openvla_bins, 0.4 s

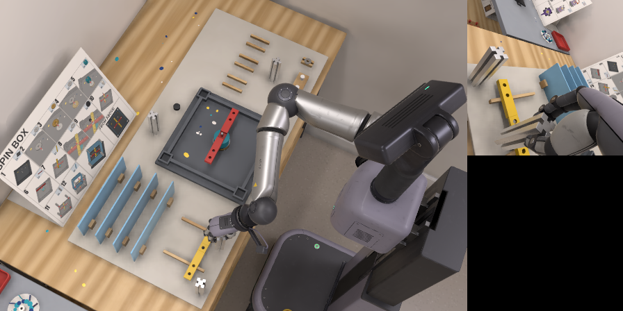R -37 219 1516, -6 41 91, -100 3 -8, 18, tips 12 22 105, 20 53 106, 6 53 105, -9 34 50. Base. Camera 1608, 6 -41 -91

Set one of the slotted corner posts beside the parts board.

97 74 153 128 126 123 10 128 128 128 128 128 128 128 128 128 128 128 127 128 128 128
